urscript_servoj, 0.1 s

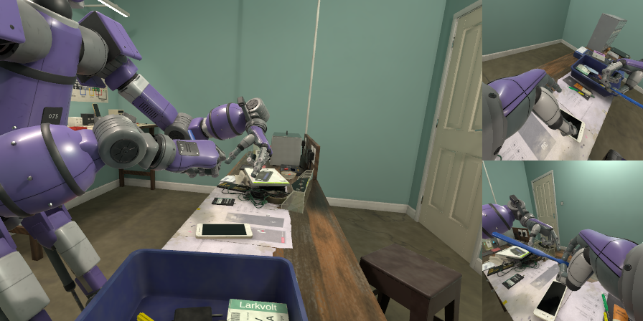R joints 32 32 -27 121 55 -42 24, 438 1 184, 2 74 -68, 89 29 35, 0, tips 17 37 106, 19 59 108, 6 45 62, -10 43 56. L joints 58 29 -17 84 80 -89 5, 498 124 176, -49 -50 -71, -81 56 17, 57, tips 15 2 124, 15 -96 126, 6 -43 74, -10 -40 66. Torso joints 454. Base. Camera 598 -549 329, -15 97 -20, 99 16 5
servoj([0.5503, 0.5630, -0.4689, 2.1182, 0.9541, -0.7258, 0.4120]) # right
rq_move(255) # right
set_thumb([0.017, 0.037, 0.106]) # right
set_index([0.019, 0.059, 0.108]) # right
set_middle([0.006, 0.045, 0.062]) # right
set_ring([-0.010, 0.043, 0.056]) # right
servoj([1.0092, 0.5008, -0.3005, 1.4608, 1.3928, -1.5607, 0.0854]) # left
rq_move(102) # left
set_thumb([0.015, 0.002, 0.124]) # left
set_index([0.015, -0.096, 0.126]) # left
set_middle([0.006, -0.043, 0.074]) # left
set_ring([-0.010, -0.040, 0.066]) # left
set_torso([0.454])
set_base([0.000, 0.000, 0.0000])

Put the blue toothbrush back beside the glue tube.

servoj([0.5448, 0.5794, -0.4618, 2.0830, 1.0808, -0.6356, 0.3433]) # right
rq_move(254) # right
set_thumb([0.018, 0.043, 0.103]) # right
set_index([0.020, 0.051, 0.104]) # right
set_ring([-0.010, 0.044, 0.056]) # right
servoj([0.9854, 0.5042, -0.2661, 1.4716, 1.4118, -1.5593, 0.2344]) # left
rq_move(103) # left
set_index([0.015, -0.096, 0.125]) # left
set_middle([0.006, -0.044, 0.073]) # left
set_ring([-0.010, -0.040, 0.065]) # left
